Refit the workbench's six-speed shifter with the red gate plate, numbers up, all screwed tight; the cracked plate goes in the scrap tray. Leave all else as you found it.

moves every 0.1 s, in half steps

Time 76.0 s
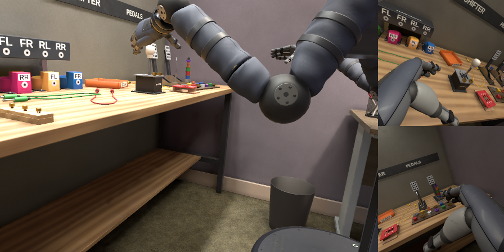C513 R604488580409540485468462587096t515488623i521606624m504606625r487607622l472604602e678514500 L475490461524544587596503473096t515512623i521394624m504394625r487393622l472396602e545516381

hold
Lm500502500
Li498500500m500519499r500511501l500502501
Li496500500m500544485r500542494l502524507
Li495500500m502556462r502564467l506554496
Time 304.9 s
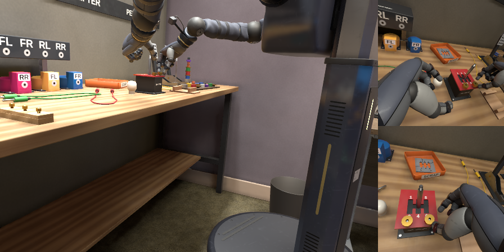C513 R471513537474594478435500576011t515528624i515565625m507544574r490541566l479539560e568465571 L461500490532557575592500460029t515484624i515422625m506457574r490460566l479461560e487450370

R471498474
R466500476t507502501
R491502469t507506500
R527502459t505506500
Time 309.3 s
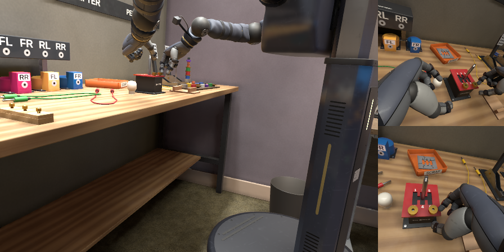C513 R474513534474594478435500576012t516528624i515566625m507544574r490541566l479539560e569466572 L461499491532557575592500460029t515484624i515422625m506457574r490460566l479461560e487450370

R465500514i500499500e485490490
R473500481
R471498474i500502500 L501500498
R466500476
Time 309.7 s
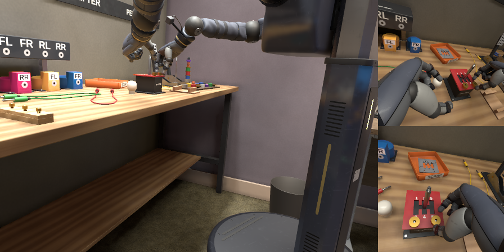C513 R468513534475594477434500576017t510523625i515565625m507544574r490541566l479539560e565465569 L461500490533557575592500460029t515484624i515422625m506457574r490460566l479461560e487450370

R493502469t506506499i500501500
R527502459t504506499
R534498485t501502500e514500514
R528498522t499500500e521494523 L503496503
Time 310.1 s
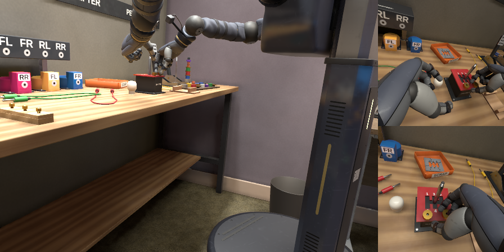C513 R470513528474594478435500576011t517529624i515566625m507544575r490541566l479539560e564465568 L460500490533557575592500460029t515484624i515422625m506457574r490460566l479461560e487450370

R530500529e527498525 L501500503
R536502524t499499500i499495499e530498527
R508500529i499493499
R473498541i500494499
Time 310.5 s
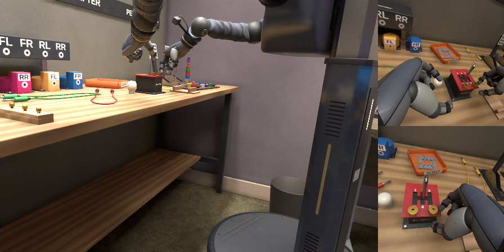C513 R474513534474594478435500576012t515528624i515567625m507544574r490541566l479539560e569465573 L461500491533557575592500460029t515484624i515422625m506457574r490460566l479461560e487450370

R466500515i500499500
R475502482
R471500474
R466500476 L501498498
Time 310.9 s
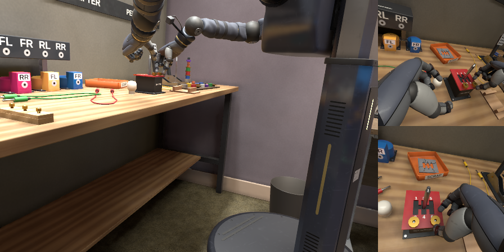C513 R468513534475594477434500576017t510523624i515566625m507544574r490541566l479539560e565465569 L461500491532557575592500460029t515484624i515422625m506457574r490460566l479461560e487450370

R491502467t507506500e484498485
R525500458t505507500
R534498485t501502500
R528498522t499500500 L504498501
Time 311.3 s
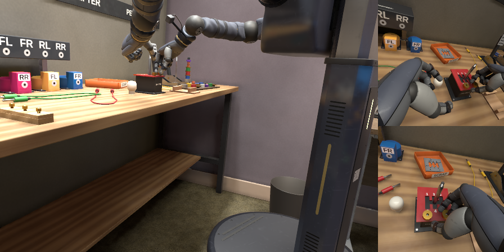C513 R469513527474594478434500576011t517528625i515566625m507544574r490541566l479539560e564465568 L460500490533557575592500460029t515484624i515422625m506457574r490460566l479461560e487450370

R530502529
R536506529
R513512539e518498515
R479512548i498497499e501494503
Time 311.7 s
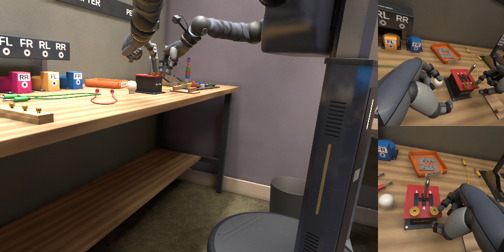C513 R474512532473594478434499575013t515528624i516568626m507544574r490541566l479539560e569465573 L461500490532557575592500460029t515484624i515422625m506457574r490460566l479461560e487450370

R466502517e486492491
R474500479
R472498472t502500500 L499500497
R464500476
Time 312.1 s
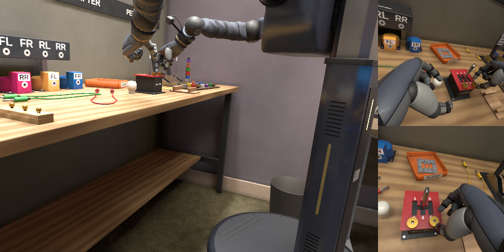C513 R468513535475594478435500576013t504527623i515566625m507544574r490541566l479539560e565464569 L461500491533557575592500460029t515484624i515422625m506457574r490460566l479461560e487450371

R480502473t514500501
R504504467t519504502 L495502496
R515502478t522505502
R518502503499498502500t513505500 L499500497
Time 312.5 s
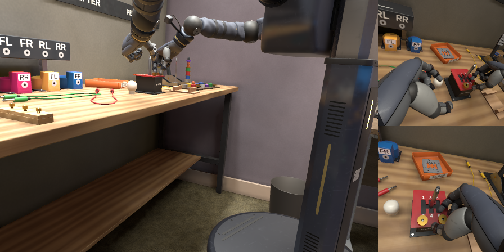C513 R468513530475594478434500575013t517527625i515566625m507544574r490541566l479539560e564465568 L460500490533557575592500460029t515484624i515422625m506457574r490460566l479461560e488450370

R516502515499484502500t500501500
R508502512500470500500t496499500e520492521 L503498508
R500502504500464500500t494499500e518486520 L500500504
R497500501500462500500
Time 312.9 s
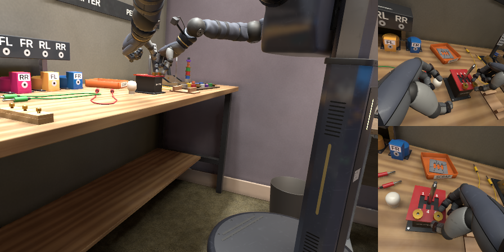C513 R470513532479594473421500561012t516528625i515566625m507544574r490541566l479539560e569464573 L461500491532557575592500460029t515484624i515422625m506457574r490460566l479461560e487450370

R497500501500462500500
R499498504500462500500
R499498502500462500500
R497498501500464500500
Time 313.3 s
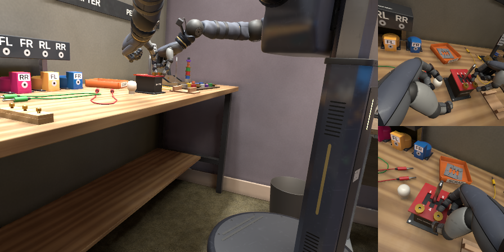C513 R470513532488594468407500536012t515528624i515566625m507544574r490541566l479539560e571462575 L461500490533557575592500460029t515484624i515422625m506457574r490460566l479461560e487450370

R497500501499478502500
R500500500
hold
hold
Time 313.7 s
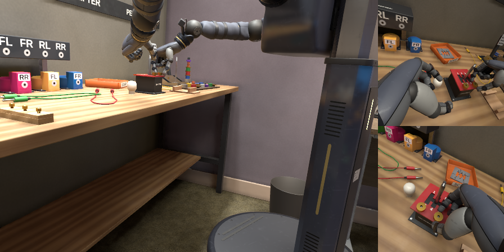C513 R470513532490594467404499527012t515528624i515566625m507544574r490541566l479539560e571462575 L461500490533557575592500460029t515484624i515422625m506457574r490460566l479461560e487450370

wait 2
Rt500505500i500496500
hold
Rt500505500
Rt500502500i500499500
Rt502517494i503485495m500500498r500500498l500500499
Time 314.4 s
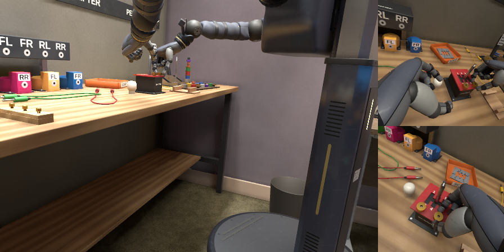C513 R470513532490594467404500527008t515530625i515564625m507544574r490541566l479539560e571462575 L461500490533557575592500460029t515484624i515422625m506457574r490460566l479461560e487450370

Rt504532486i506470486m500500497r500500497l500500497
Rt505541478i508462478m500500497
Rm500500497r500500497l501500497
Ri508463479m500500497r500500497l501501497
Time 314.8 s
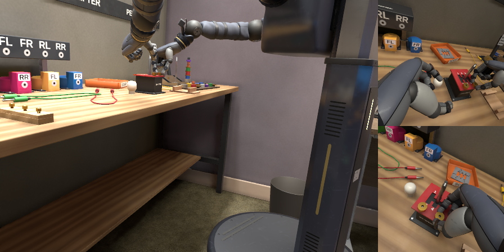C513 R470514532491594467404500527003t516534624i516561624m507544571r490541563l479539556e571462575 L460500490533557575592500460029t515484624i515422625m506457574r490460566l479461560e487450370

Rm500500497
Rm500500497r500500497l500500498
Rm500500497l500500498
R500498504500508500500
R500498504502524501500m500500497r500501497l500501498
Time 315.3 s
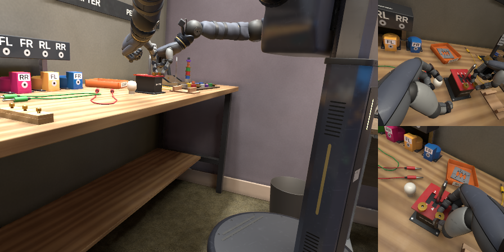C513 R470513532490594467404500529003t515534624i516561624m507544567r490540559l479540553e571463575 L461500490533557575592500460029t515484624i515422625m506457574r490460566l479461560e487450370

R503498503501536503500
R503498503501540503500m500500497e495500496
R502498505502532501500
Rt509537481m500501498r500501499l500501499
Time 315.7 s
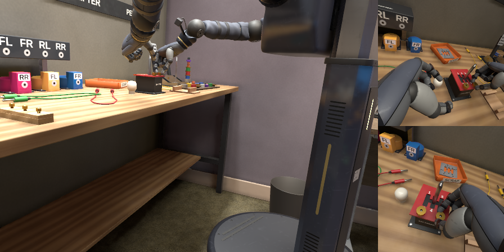C513 R470513531482594471413498550003t512535623i516562625m507544564r490541557l479541552e570463574 L460500490533557575592500460029t515484624i515422625m506457574r490460566l479461560e487450370

R501500509500506500500
hold
Rt511537480r499501499
R503500510500510500500
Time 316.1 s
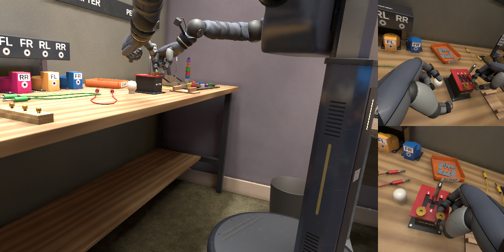C513 R470513531481594471415499553003t511535623i516562625m507545563r490542556l478542551e570463574 L461500490533557575592500460029t515484624i515422625m506457574r490460566l479461560e487450370

R503500508500526500500
R505498508503528499500
R505498508503516499500
Rt512537480i507463479
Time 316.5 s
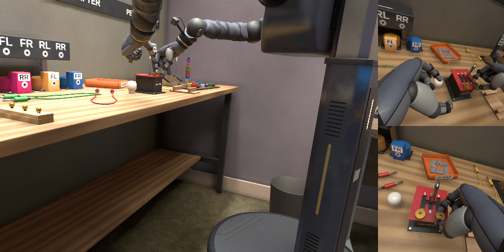C513 R469513531477594474423499564003t511535623i517562625m507545563r490543556l478542551e568464572 L460500490533557575592500460029t515484624i515422625m506457574r490460566l479461560e487450370

hold
hold
R505500508500520500500
R505500508500534500500
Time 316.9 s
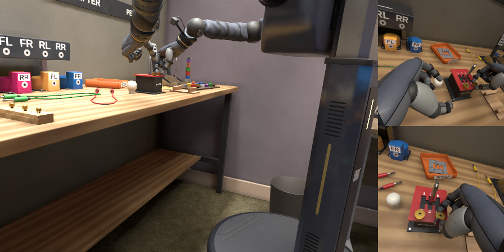C513 R469513531476594475427499568003t513535623i517562625m507545563r490543556l478542551e567465571 L460500490533557575592500460029t515484624i515422625m506457574r490460566l479461560e487450370

R505498508502524501500
R505498508502510501500
Rt512537480
hold
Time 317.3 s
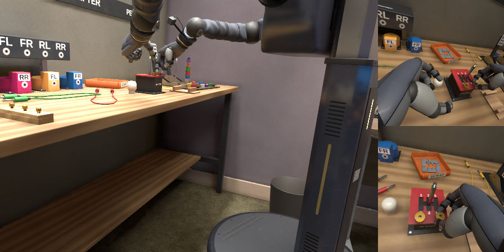C513 R469513531473594478434499575003t513535623i517562625m507545563r490543556l478542551e566466570 L460500490533557575592500460029t515484624i515422625m506457574r490460566l479461560e487450370

R505498508500506500500
R506498507500520500500
R508498507501532498500e481500482
R507498505501524498500e487494489
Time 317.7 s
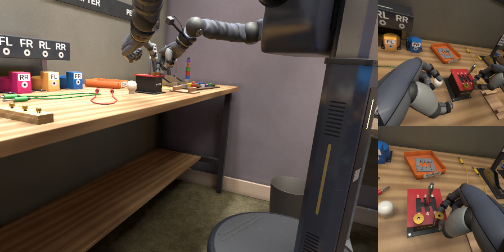C513 R470513532471594481443499582004t515535624i516562625m507545563r490543556l478542551e564466568 L460500490533557575592500460029t515484624i515422625m506457574r490460566l479461560e487450370

hold
hold
hold
R502500501500518500500t511538479i508462479
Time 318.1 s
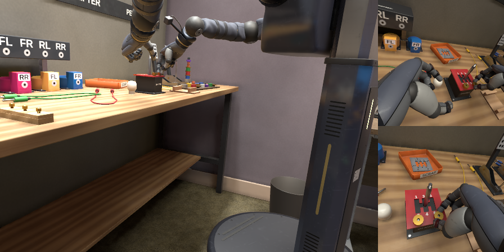C513 R470513532471594482446499584004t515535623i516562625m507545563r490543556l478542551e563466567 L460500490533557575592500460029t515484624i515422625m506457574r490460566l479461560e487450370

R502500501500532500500
R502498501502524501500 L501500498
Rt513538478i508462478
hold
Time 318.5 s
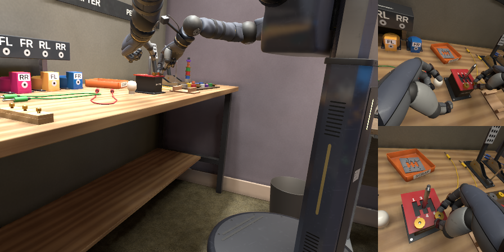C513 R470513532468594487459498591003t512535623i516562625m507545563r490543556l478542551e560467563 L460500490533557575592500460029t515484624i515422625m506457574r490460566l479461560e487450370

hold
R503500503500518500500
R503500503500532500500 L501498503
R503500503500526500500t515538479
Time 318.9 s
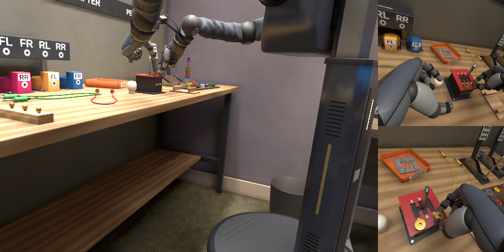C513 R470513532467594491469499595003t512535623i516562625m507545563r490543556l478542551e558467561 L460500490532557575592500460029t515484624i515422625m506457574r490460566l479461560e487450370

R503500503
hold
hold
R503500503501518498500
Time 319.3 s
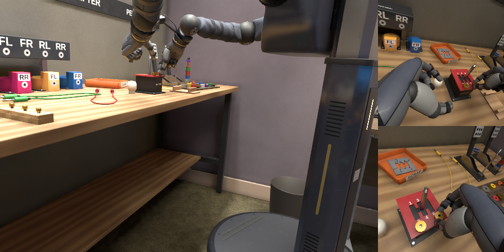C513 R470513532466594492473499596003t512535623i516562625m507545563r490543556l478542551e558468559 L460500490533557575592500460029t515484624i515422625m506457574r490460566l479461560e487450370

R504500501501532498500t516538478i508462478e477498470
R504500501500526500500
hold
hold
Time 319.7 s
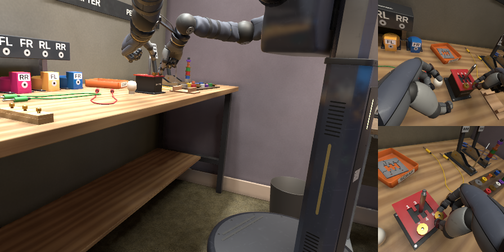C513 R470513532466594497487499599003t512535623i516562625m507545563r490543556l478542551e555468555 L460500490533557575592500460029t515484624i515422625m506457574r490460566l479461560e487450370

R503500503500518500500
R504500501500532500500t517538478i508462479
R504500501501526498500
hold
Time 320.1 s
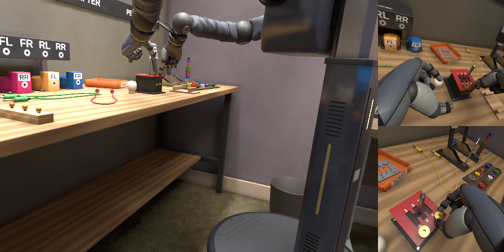C513 R470513532466594502501499600003t512535623i516562625m507545563r490543556l478542551e552468551 L460500490533557575592500460029t515484624i515422625m506457574r490460566l479461560e487450370

R505500504500504500500
hold
R503500503500506500500
R504500501500520500500
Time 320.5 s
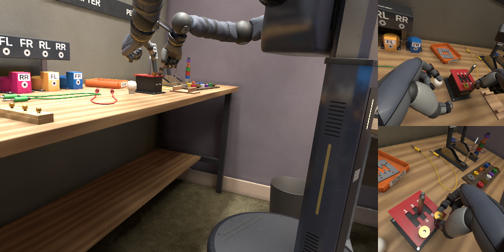C513 R470513532466594502503499600003t512535623i516562625m507545563r490543556l478542551e552468550 L460500490533557575592500460029t515484624i515422625m506457574r490460566l479461560e487450370

R504500501500532500500
R504500501500524500500
R504500501
hold
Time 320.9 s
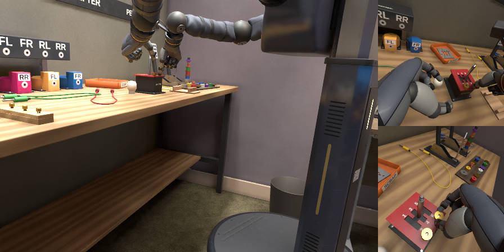C513 R470513531466594507516499599003t512535623i516562625m507545563r490543556l478542551e550469546 L460500490533557575592500460029t515484624i515422625m506457574r490460566l479461560e487450370

hold
R504500501501504498500t515530486i505470486
Rt506511497i501489497
Rt500499500i500501500
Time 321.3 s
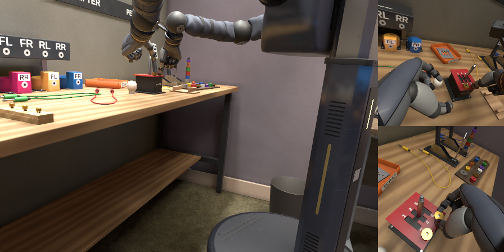C513 R470513532467594507517498599004t511535623i517562625m507545563r490543556l478542551e549469545 L460500490533557575592500460029t515484624i515422625m506457574r490460566l479461560e487450370

Rt500498500i500502500
Rt501497500i500503500
Rt501497500i500504500 L501500498
Rt502493500i499505500m500499505r500500503l500499504
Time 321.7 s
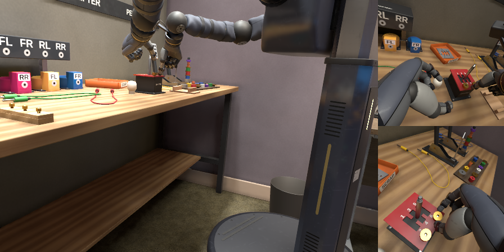C513 R470513532467594507518498598010t511531623i517566625m507545563r490543556l478542551e549469545 L461500490533557575592500460029t515484624i515422625m506457574r490460566l479461560e487450370

Rt504493501i499502500m500499506r500499504l500499503
R500500500500498500500t503496501i499500500m499500506r500498507l501498506
R500500500497484501500m499500506r500499504l500499503
R499500502497470501500t501501500m500500502r500501504l500500503e519494539
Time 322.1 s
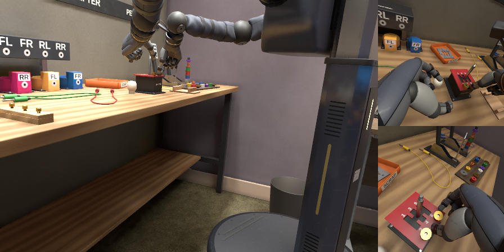C513 R470513531466594505513499599016t514525624i516568625m506544569r490541562l478540556e550469547 L460500490533557575592500460029t515484624i515422625m506457574r490460566l479461560e487450370

R500498504497464501500m500500502r500500502l500500502
R500498504498462499500m500500502r500500502
R501500503500462500500
R501500503500464500500m500500502r500499501l501500501
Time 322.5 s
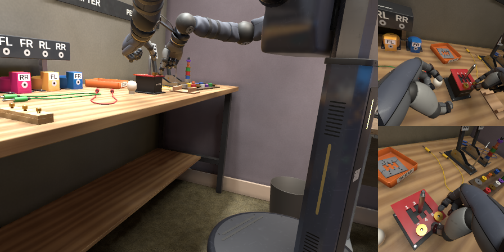C513 R470513532466594496488500599015t515526624i516568625m506544572r490541564l478540558e555468556 L461500490533557575592500460029t515484624i515422625m506457574r490460566l479461560e487450370

R501500503500464500500m500500502r500499501
R500498504500464500500e525490535 L501500503
R500498504500464500500r500500501
R499498504500464500500r500500501
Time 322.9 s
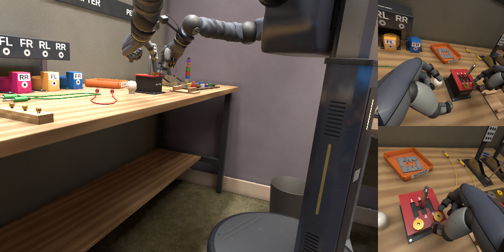C513 R470513532469594486458500591015t515526624i516568625m506544574r490540565l479540559e561467564 L461500490533557575592500460029t515484624i515422625m506457574r490460566l479461560e487450370

R499500502499464502500
R499500502499464502500
R499500502500464500500e523490524
R499500502500464500500
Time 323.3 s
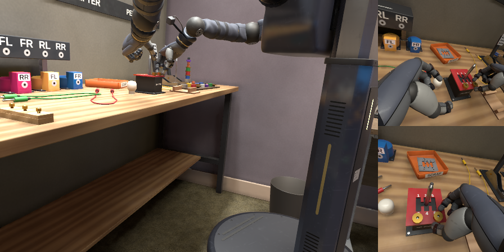C513 R470513532474594478434500575015t515526624i516568625m506544574r490540566l479540559e566466570 L461500490533557575592500460029t515484624i515422625m506457574r490460566l479461560e487450370

R499500502500462500500
R499500502500466500500
R499498504500480500500
hold
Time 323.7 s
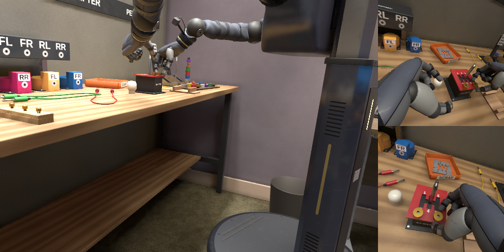C513 R470513532480594472419500558015t515526624i516568625m506544574r490540566l479540559e569464573 L461500491533557575592500460029t515484624i515422625m506457574r490460566l479461560e487450370

hold
hold
Rt500504500i500495500
hold
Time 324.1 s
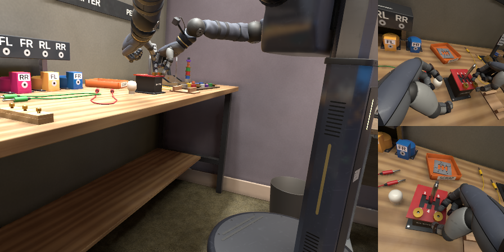C513 R470513532480594472419500558014t515526624i516567625m506544574r490540566l479540559e569464573 L461500490533557575592500460029t515484624i515422625m506457574r490460566l479461560e487450370

Ri500495500
Rt500504500i500495500
Ri500495500
Rt500503500i500499500
Rt500507498i501490497r500500499
